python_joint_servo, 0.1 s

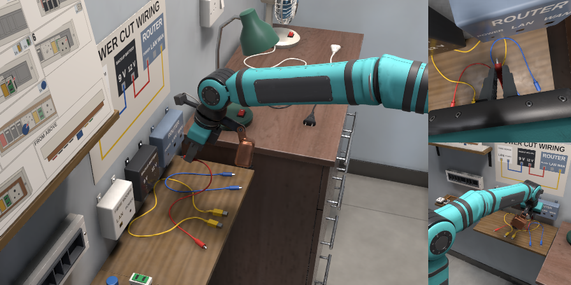R joints 7 5 102 5 52 167, 773 -73 117, 35 2 -94, 6 -100 0, 11. Base. Camera 311 923 921, 30 -76 -57, -93 -37 0
arm.servo_j([0.123, 0.088, 1.784, 0.083, 0.911, 2.920])
arm.gripper.move(0.011)
base.move(0.000, 0.000, 0.000)

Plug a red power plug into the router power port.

arm.servo_j([0.121, 0.097, 1.775, 0.082, 0.912, 2.922])
arm.gripper.move(0.006)
